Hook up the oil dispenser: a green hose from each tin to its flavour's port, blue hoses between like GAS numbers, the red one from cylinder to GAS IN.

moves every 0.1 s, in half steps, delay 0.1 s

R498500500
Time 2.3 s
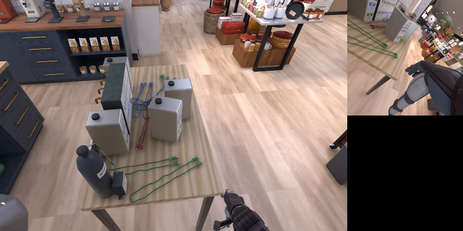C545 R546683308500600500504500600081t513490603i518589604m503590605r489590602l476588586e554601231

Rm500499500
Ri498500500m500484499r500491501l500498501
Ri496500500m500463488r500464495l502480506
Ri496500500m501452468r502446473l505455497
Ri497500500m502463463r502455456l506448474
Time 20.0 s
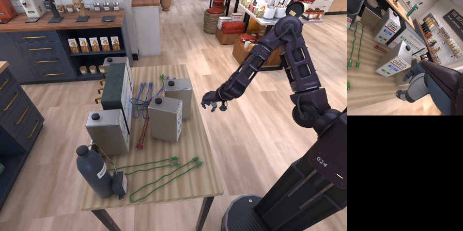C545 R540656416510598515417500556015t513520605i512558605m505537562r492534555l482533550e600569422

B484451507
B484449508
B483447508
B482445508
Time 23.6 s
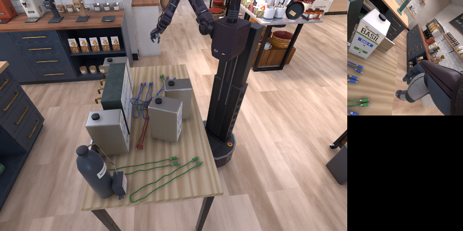C545 R465656601506598517407500536015t513520605i512558605m505537562r492534555l482533550e522569620

B491474504
B493477503
B494479503
B494483503
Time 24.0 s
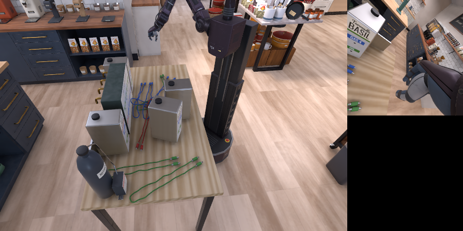C545 R460656610506598517406500535015t513520605i512558605m505537562r492534555l482533550e516569631

B495487502
B496489502
B498492501
B499496501
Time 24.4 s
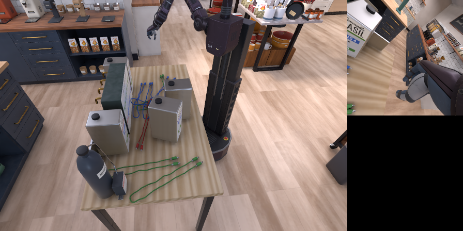C545 R457656614506598517406500534015t513520605i512558605m505537562r492534555l482533550e513569636

hold
hold
hold
hold
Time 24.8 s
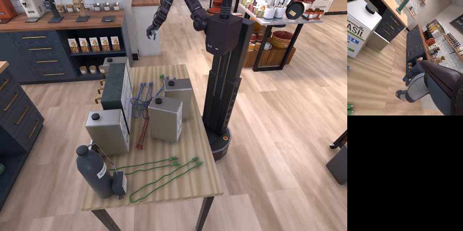C545 R457656614506598517406500534015t513520605i512558605m505537562r492534555l482533550e512569637

hold
R501504494496502499500
R501510484489502496500
R501520473482502491500
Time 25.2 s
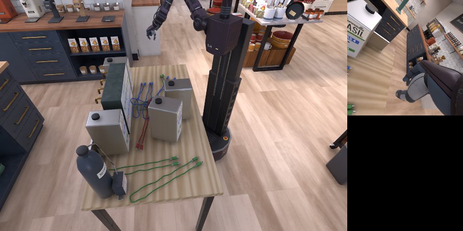C545 R457657614507599515406501535015t513520605i512558605m505537562r492534555l482533550e512569637

R501530465475504488500
R502540455470504483500
R501550443463504479500
R501562431457500476500
